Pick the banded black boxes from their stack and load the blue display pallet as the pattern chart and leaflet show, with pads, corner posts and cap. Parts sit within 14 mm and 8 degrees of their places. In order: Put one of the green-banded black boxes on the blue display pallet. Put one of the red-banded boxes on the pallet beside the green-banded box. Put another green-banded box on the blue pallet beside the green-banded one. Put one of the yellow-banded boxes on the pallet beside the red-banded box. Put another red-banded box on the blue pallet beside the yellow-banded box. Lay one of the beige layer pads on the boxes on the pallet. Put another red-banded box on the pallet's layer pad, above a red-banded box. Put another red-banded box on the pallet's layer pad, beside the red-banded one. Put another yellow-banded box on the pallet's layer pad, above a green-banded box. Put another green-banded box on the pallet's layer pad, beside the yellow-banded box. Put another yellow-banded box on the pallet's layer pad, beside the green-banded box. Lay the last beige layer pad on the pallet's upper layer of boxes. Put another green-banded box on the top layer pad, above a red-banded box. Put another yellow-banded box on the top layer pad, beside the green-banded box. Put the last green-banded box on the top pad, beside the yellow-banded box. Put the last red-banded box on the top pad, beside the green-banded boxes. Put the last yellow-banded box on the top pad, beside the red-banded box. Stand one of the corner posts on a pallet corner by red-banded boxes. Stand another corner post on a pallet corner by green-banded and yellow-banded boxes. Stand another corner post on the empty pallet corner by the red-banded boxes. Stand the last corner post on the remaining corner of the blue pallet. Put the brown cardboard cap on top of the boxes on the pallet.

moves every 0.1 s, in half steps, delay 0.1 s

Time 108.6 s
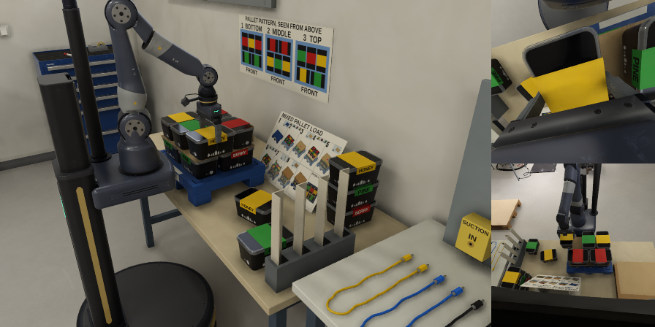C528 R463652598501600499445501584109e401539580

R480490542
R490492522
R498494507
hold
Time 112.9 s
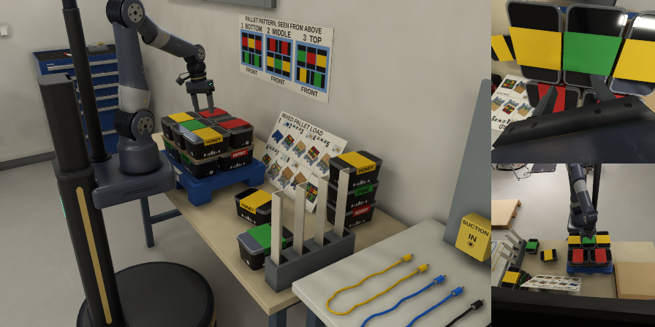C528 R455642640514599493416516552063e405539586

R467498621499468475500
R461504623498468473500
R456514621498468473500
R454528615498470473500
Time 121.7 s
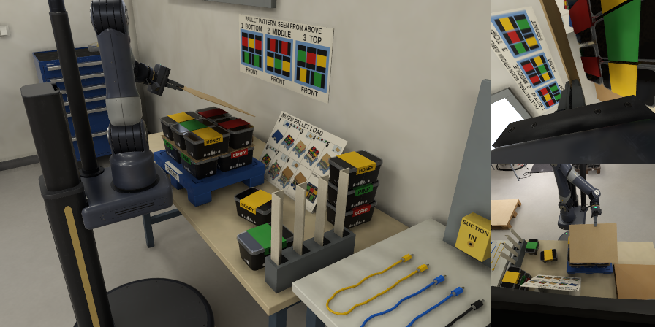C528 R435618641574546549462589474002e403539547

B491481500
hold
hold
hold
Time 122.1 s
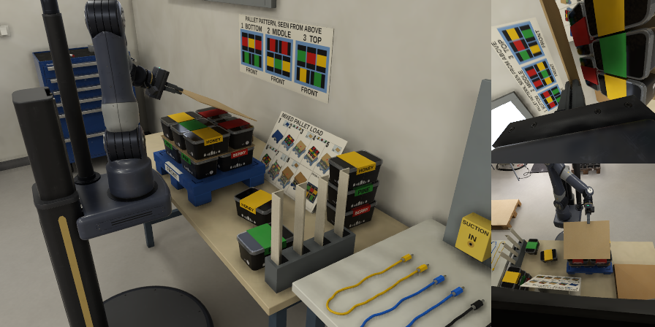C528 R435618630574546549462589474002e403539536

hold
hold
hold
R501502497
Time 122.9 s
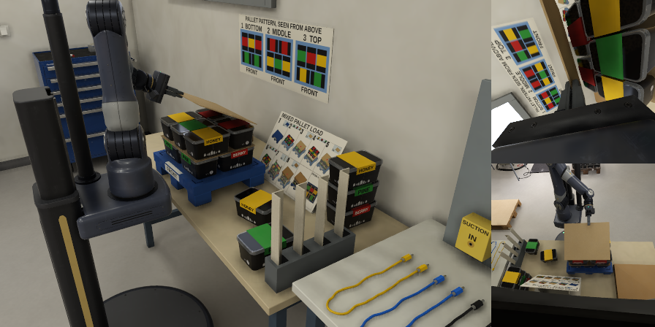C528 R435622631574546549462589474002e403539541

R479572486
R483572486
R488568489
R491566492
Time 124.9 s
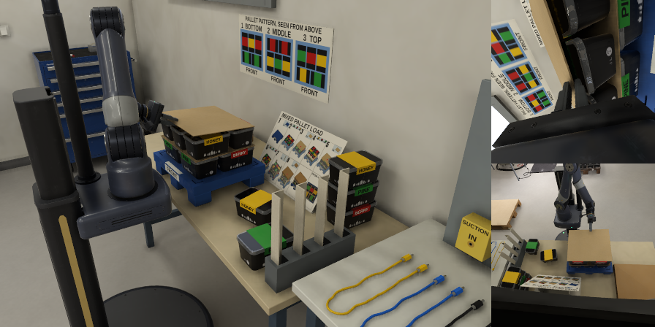C528 R428650631575544550464590475014e393546570

R478498482
R468498477
R468492477
R469484476
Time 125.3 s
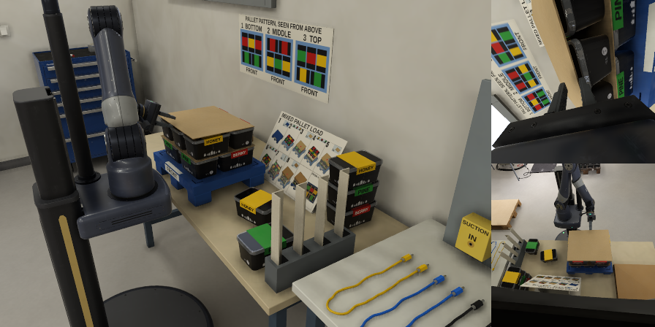C528 R424649628574545550463589474026e392545567

R476482476499502503540
R503494468494508506540
R536510455487516511540
R564522438482526516540
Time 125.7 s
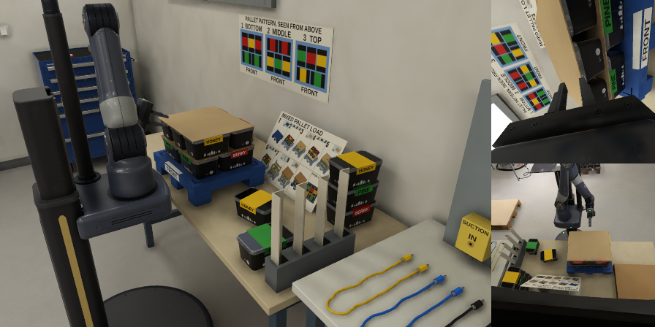C528 R419646623574547547461588473026e392543561

R578528421479534521540
R585532404479540526540
R587532395480544529540
R584532392482548531540
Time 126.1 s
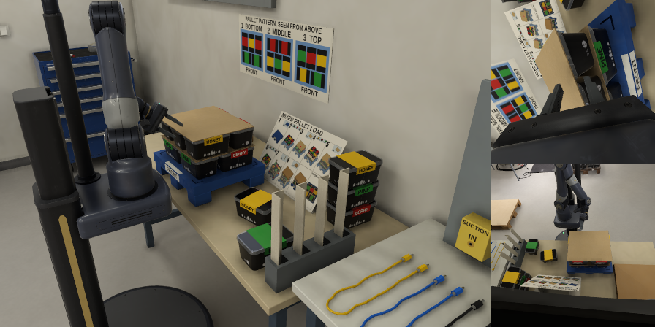C528 R435652607574564521442577473048e400541555

R579532391484552530540
R575532391486554529540
R572534387489556531535
R568534389492556530500
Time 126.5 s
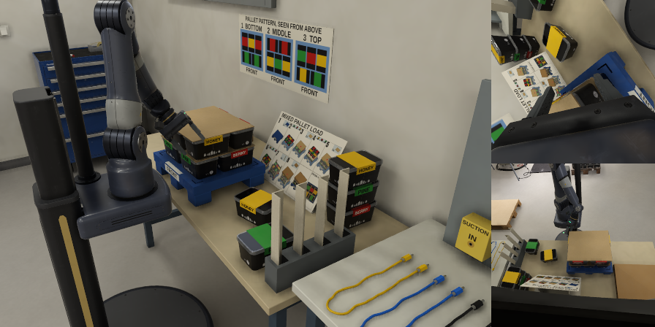C528 R450659587562578491421561488080e407540549

R566534389497556530500
R563534394503554529500
R565538394506554527500
R566540398510552524500
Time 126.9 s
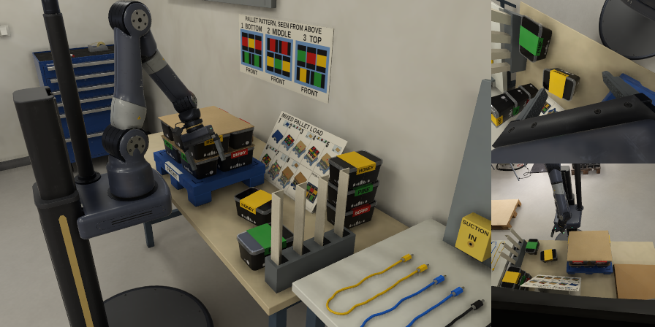C528 R466667561529590467411538526110e418541551

R568540401513548523500
R569540405517542520500
R569540407517538516500
R573542406520536510500
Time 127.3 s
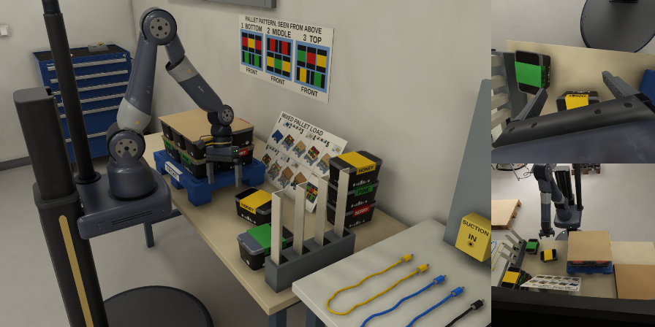C528 R480676540500596472422518559110e439546546

R574542410523532505500
R577542411526526502500
R578540415525522500500
R572536423524518497500
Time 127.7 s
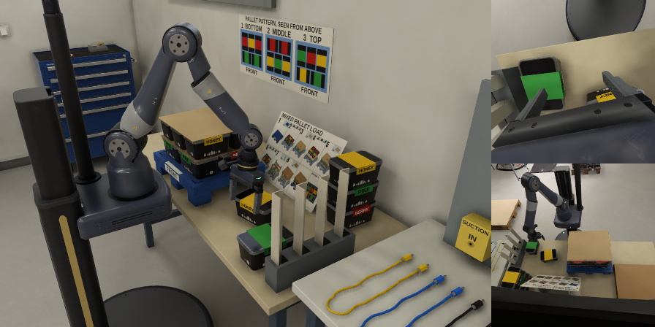C528 R495684523490599488436503577110e457556531

R561530435521512493500
R547522450517508493500
R532514467511506495500
R516508483
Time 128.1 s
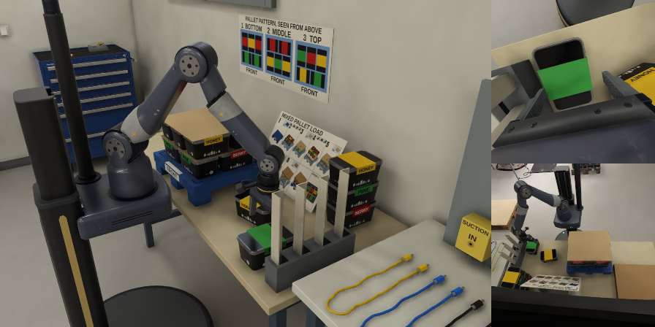C528 R511692506492599508446489584110e466566517

R505502494
hold
hold
hold
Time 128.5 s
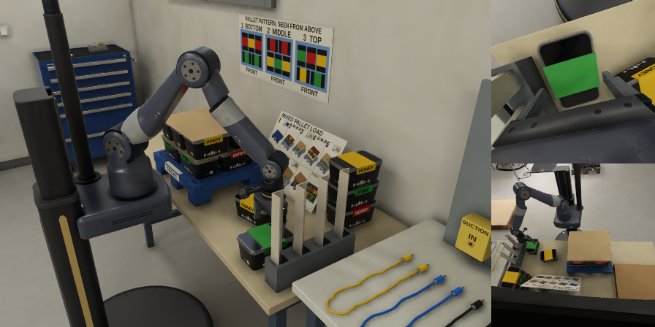C528 R513693504493599510447488584110e467568515

hold
R497498503
hold
R497500503
hold
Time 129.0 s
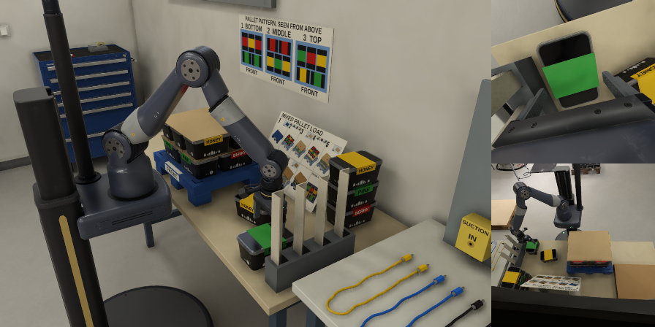C528 R513693505493599510447488584110e467568515

hold
hold
R497516499502504499500
R497532499502508499500
R497534499
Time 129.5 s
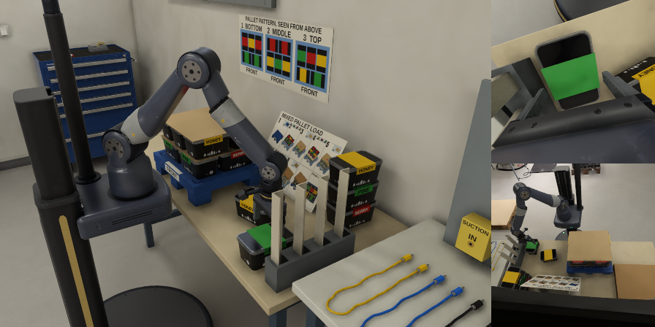C528 R512695505494599511449487585110e467569515

R498528501
R497518503
R494508508497500499500
R496508508492500496500
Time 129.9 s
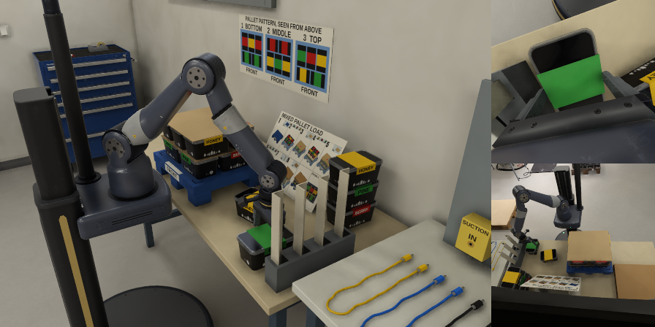C528 R512701505494599511450487586110e470572514

R497512503487500493500
R498518501487500492500
R498522501487500493500
R500516500
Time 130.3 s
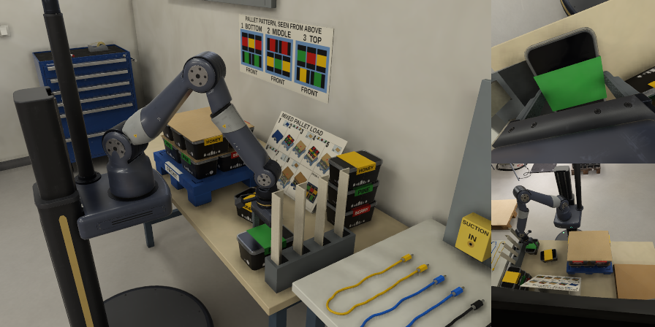C528 R512704505499600502450498587110e471572516

R500506500497500499482
hold
hold
hold
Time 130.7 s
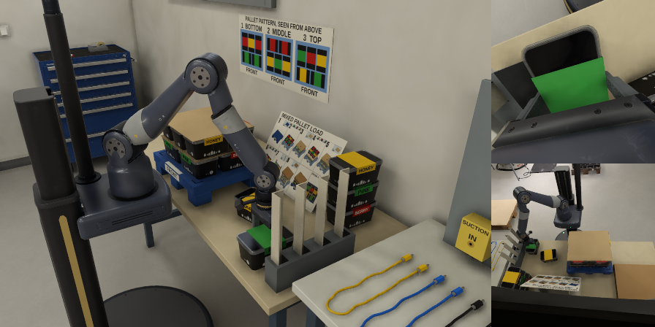C528 R512705505500600500450500586109e472573517

R498494501
R498472501
R497444505
R495418516
R489400531
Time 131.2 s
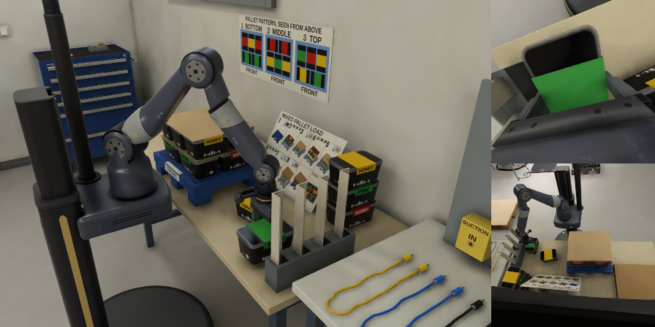C528 R511698506500600500450500587109e469569518

R479394553
R473402573
R467412590500498500500
R465424595
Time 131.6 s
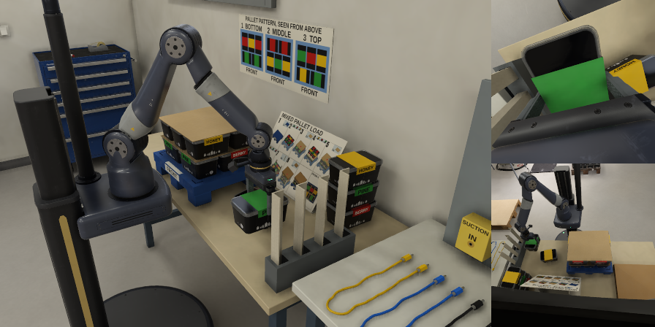C528 R508679517500600500450500587109e455555527

R465428601502498499500
R464430606
R461434604
R461434604
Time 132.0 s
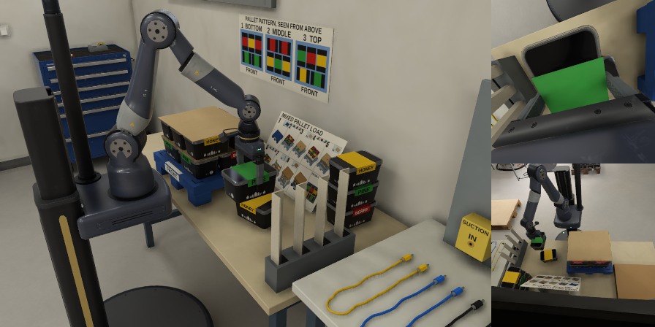C528 R499663541500600500449500586109e440546537

R462432606500498500500
R465434603
R465432603
R463432604502498499500
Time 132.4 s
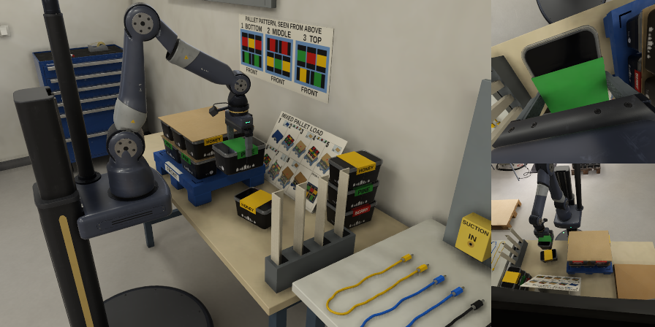C528 R491649563500600499448501586109e426542543

R463436604
R464438606
R464446612
R461458615502498499500
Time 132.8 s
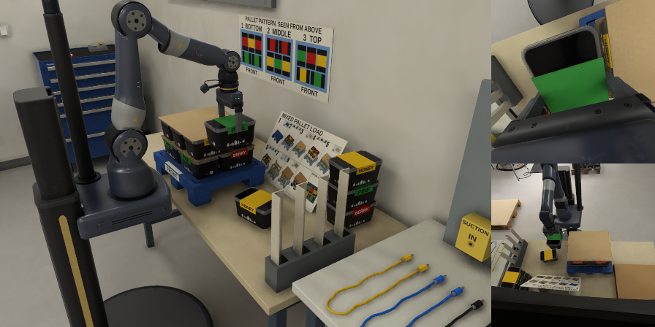C528 R483636586500600499448501585109e418540545

R459474618
R459482618
R460488619501498502500
R458490622
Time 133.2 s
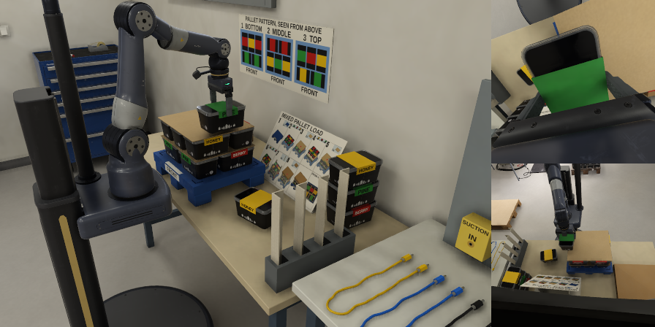C528 R474631611501600499447501585109e419542552

R458492622502498499500
R456492621
R457492618
R459492618503498501500
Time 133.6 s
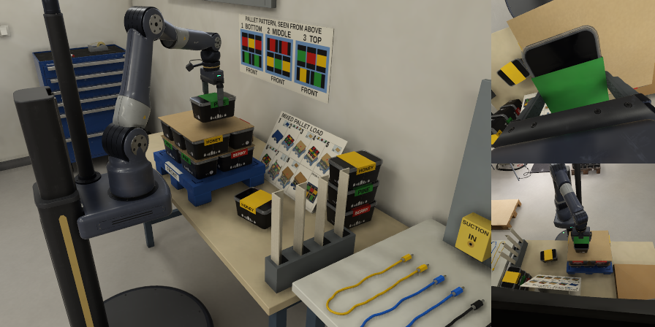C528 R464631637500600499446501584109e422546566

R459492618
R459492618502498499500
R464492606
R469492587
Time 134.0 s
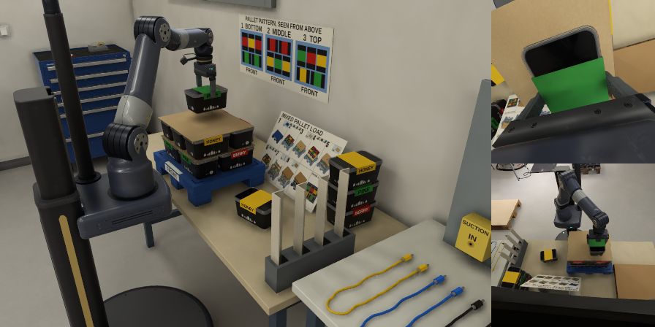C528 R456630663500600499445501584109e424554584

R477492562
R484492543
R492494521
hold
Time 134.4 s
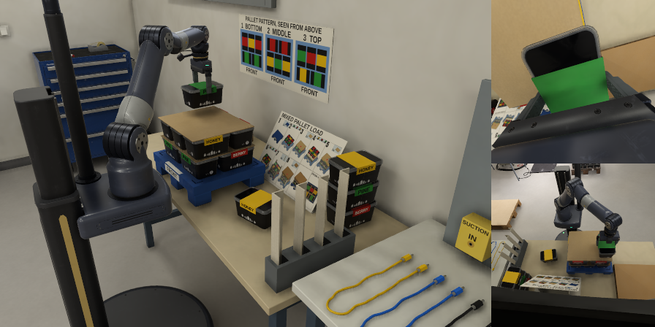C528 R451629676500600500445500584109e424563595

R499494496
hold
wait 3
R500494494
hold
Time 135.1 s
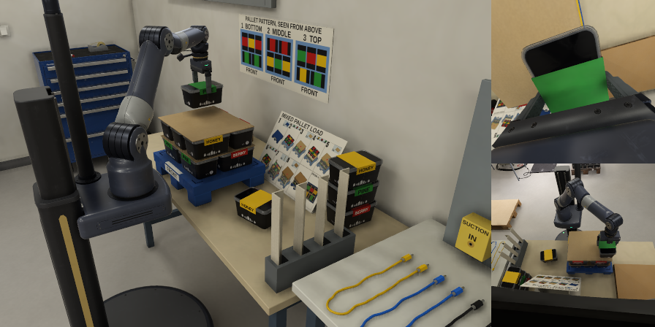C528 R451630676500600500445500584109e423563596

hold
hold
R499508498
R497522499500498500500
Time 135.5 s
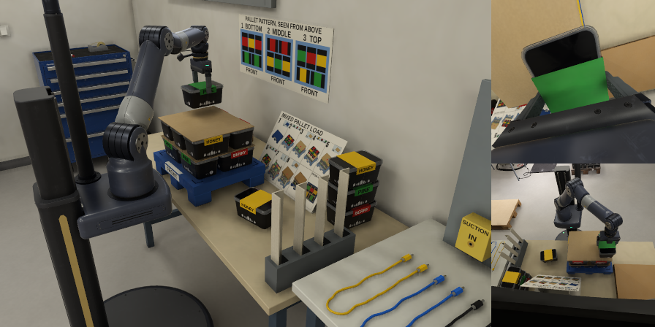C528 R451630676500600500445500584109e423563595

R497530497
R499526496500500500500
R499520496
R499514498
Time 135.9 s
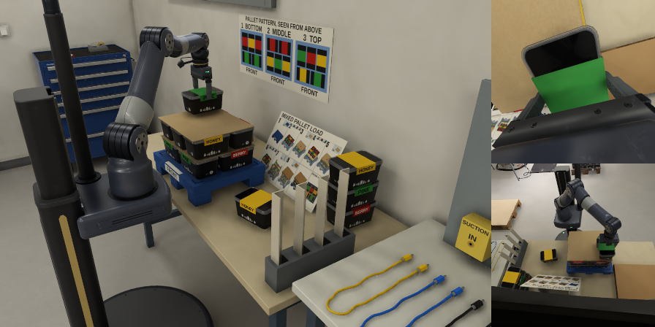C528 R451637676500600500445500583109e424564596

R499504496
hold
hold
hold
R499498498500500500510
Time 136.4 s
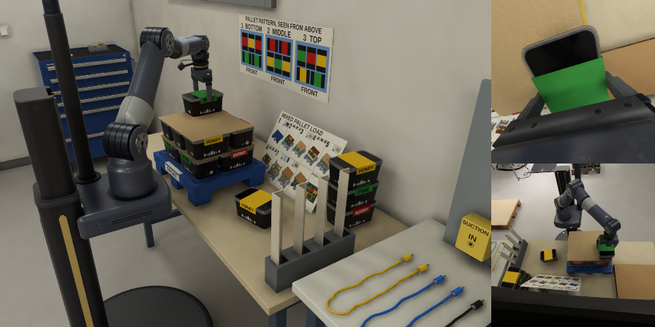C528 R451639676500600500445500583109e424564597

hold
R499494496
R499482496
R501466496
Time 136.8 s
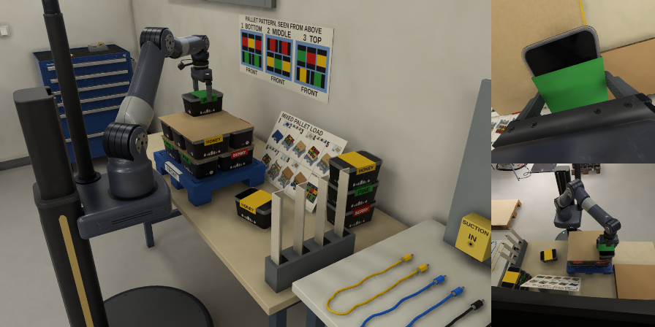C528 R451639676500600500445500583110e424564597

R503450495
R521446479
R548458452
R573476427501502502500
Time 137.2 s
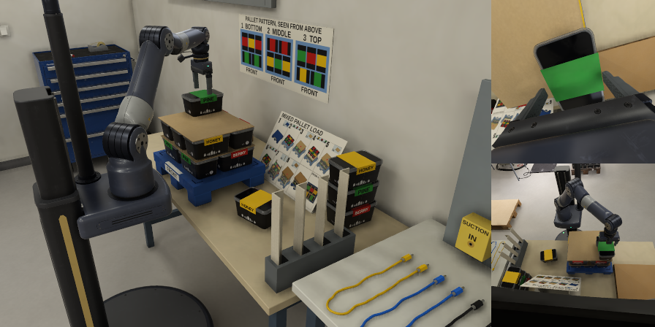C528 R453629675500600500445500583110e424563595

R586492414
R590504411501502502500
R591512411
R591518411500502500500
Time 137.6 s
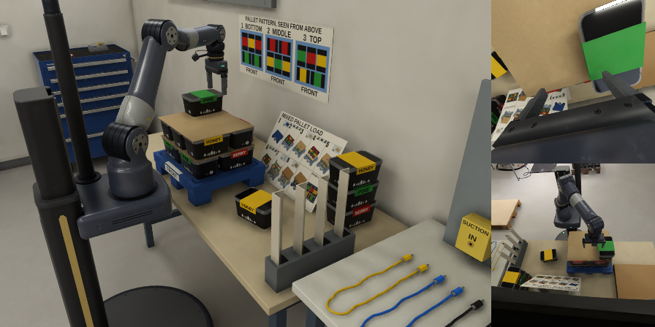C528 R471627657499600501446499584110e430557584

R590522411500502500500
R590526411
R590528411501502502500
R590528413
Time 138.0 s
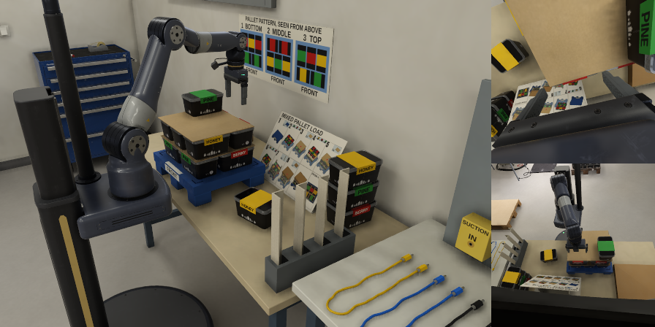C528 R491632639498600501446498584110e437555576

R591528411502502499500
R590528411502502499500
R591528411
R591528411500502500500
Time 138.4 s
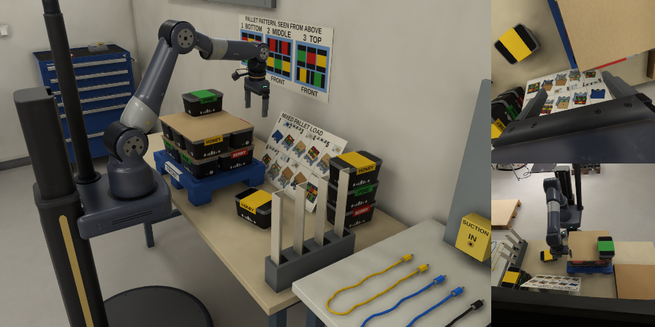C528 R510639620497600503448496585110e447557569

R588528412
R590528411500502500500
R588528414
R584526419500502500500
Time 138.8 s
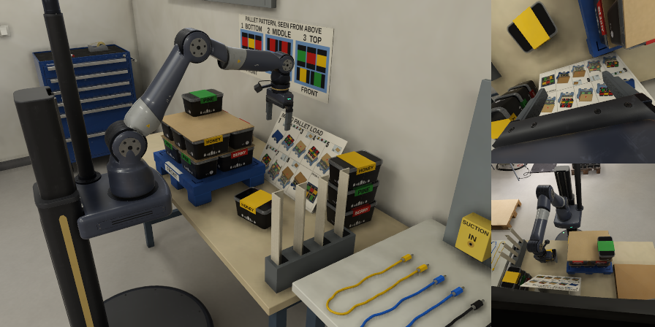C528 R528644603496600503449496586110e459563564

R572522429
R559518440500502500500
R541512458
R525506473500500500500
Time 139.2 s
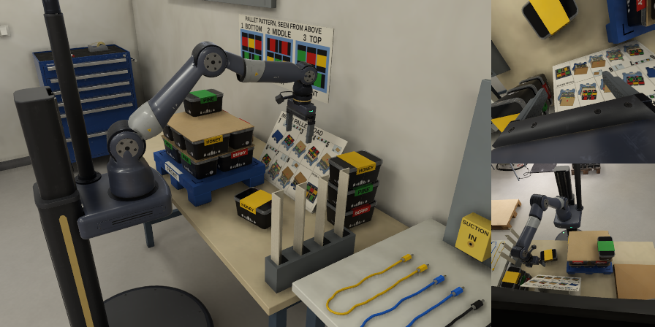C528 R547650586495600503450495586110e471573558

R509502489
hold
hold
hold
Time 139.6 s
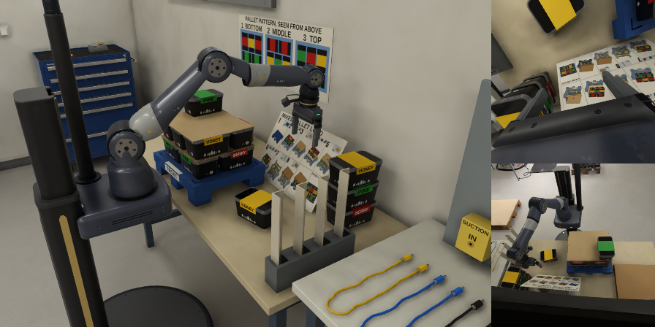C528 R551651582495600503450494586110e474576557

hold
R496498501
hold
hold
hold
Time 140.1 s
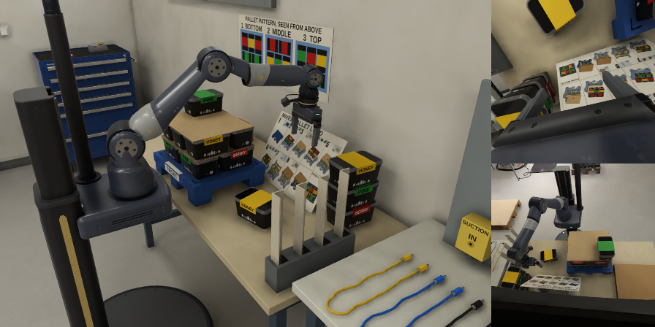C528 R550651583495600503450495586110e474575557

B501497500
B505488500
R499500498 B510475500
B515463500
B519454500
